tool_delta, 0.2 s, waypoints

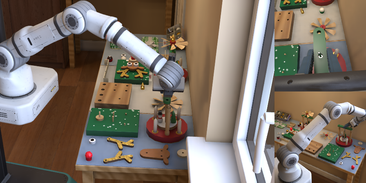R 130 868 1480, 3 70 72, 100 1 -4, 27. Camera 1052, 1 51 86, 100 -2 0

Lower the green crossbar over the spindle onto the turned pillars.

R496504502500500500492
